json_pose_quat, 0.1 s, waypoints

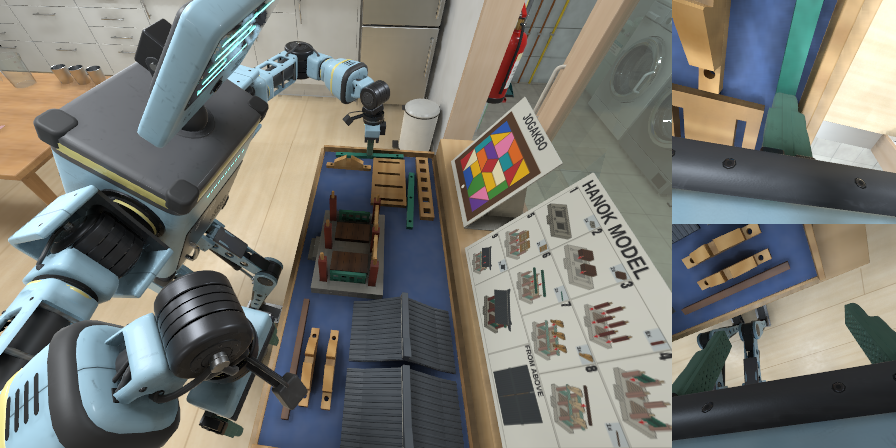R 402 -363 1030, 0 0 -100, -1 -100 0, 110. L 418 467 837, 0 0 -100, -19 98 0, 0. Base. Camera 549 -438 1506, -18 62 -76, 96 27 -1
{"right": {"position": [0.402, -0.363, 1.030], "rotation": [0.002, -1.000, 0.004, -0.001], "gripper": 0.110}, "left": {"position": [0.418, 0.467, 0.837], "rotation": [0.001, 0.097, -0.995, 0.000], "gripper": 0.000}, "base": [0.000, 0.000, 0.000]}

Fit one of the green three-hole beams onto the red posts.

{"right": {"rotation": [0.009, -1.000, 0.009, 0.001]}, "left": {"position": [0.418, 0.467, 0.832], "rotation": [-0.001, 0.103, -0.995, -0.001]}, "base": [0.000, 0.000, -0.001]}
